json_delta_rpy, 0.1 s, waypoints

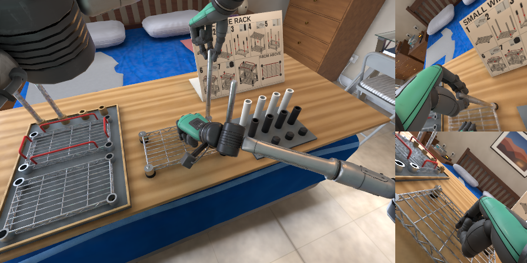R 524 99 233, 28 28 -92, 64 66 40, 0, tips 21 44 80, 17 51 125, 6 44 74, -10 40 66, -22 38 60. L 647 23 454, -5 -1 -100, -76 -65 4, 8, tips 15 -34 125, 23 -55 126, 6 -58 126, -10 -42 58, -22 -41 53. Base. Head 6 39. Camera 142 8 682, 68 8 -73, 10 -100 -1

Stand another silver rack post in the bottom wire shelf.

{"right": {"position": {"x": -0.3, "y": -2.2, "z": -15.6}, "rotation": {"roll": -1.2, "pitch": 1.1, "yaw": -0.3}, "thumb": {"thumb_x": 0.3, "thumb_y": 0.0, "thumb_z": 0.2}, "index": {"index_x": 0.0, "index_y": -0.8, "index_z": -1.0}, "middle": {"middle_x": -0.1, "middle_y": -0.1, "middle_z": 0.5}, "ring": {"ring_x": 0.0, "ring_y": 0.0, "ring_z": -0.1}, "little": {"little_x": 0.0, "little_y": 0.0, "little_z": -0.1}}, "left": {"position": {"x": -0.9, "y": -0.5, "z": -1.6}, "rotation": {"roll": 0.1, "pitch": -1.3, "yaw": 0.0}, "grip": 0.00, "thumb": {"thumb_x": -0.2, "thumb_y": -6.6, "thumb_z": -1.5}, "index": {"index_x": 0.6, "index_y": 1.8, "index_z": -0.8}, "middle": {"middle_x": 0.2, "middle_y": 3.5, "middle_z": -1.3}, "ring": {"ring_x": -0.1, "ring_y": -0.1, "ring_z": -0.1}, "little": {"little_x": 0.3, "little_y": 0.0, "little_z": -0.1}}, "base": {"forward": 0.2, "left": -0.4, "turn_left": 0.0}, "head": {"pan": -0.6, "tilt": -0.2}}
